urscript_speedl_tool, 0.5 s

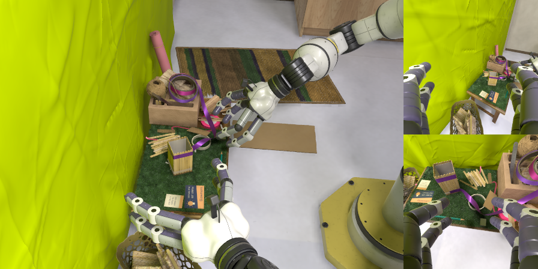R 124 1134 1209, -71 70 -9, -7 5 100, 108, tips 30 -67 234, 29 67 235, -29 67 234, -29 -67 235. L -29 856 676, -49 22 84, 87 1 50, 202, tips 29 117 235, 29 -117 234, -29 -117 234, -29 117 234. Camera 1244, 2 70 72, 100 -3 0

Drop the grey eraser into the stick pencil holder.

speedl(in_tool([-0.049, 0.064, -0.057, -0.20, -0.46, 0.15]), a=5) # right
rq_move(117) # right
set_thumb([0.000, 0.000, 0.000]) # right
set_index([0.000, 0.000, 0.000]) # right
set_middle([0.000, 0.000, 0.000]) # right
set_ring([0.000, 0.000, 0.000]) # right
speedl(in_tool([0.000, 0.000, 0.000, 0.00, 0.00, 0.00]), a=5) # left
rq_move(0) # left
set_thumb([0.000, 0.000, 0.000]) # left
set_index([0.000, 0.000, 0.000]) # left
set_middle([0.000, 0.000, 0.000]) # left
set_ring([0.000, 0.000, 0.000]) # left
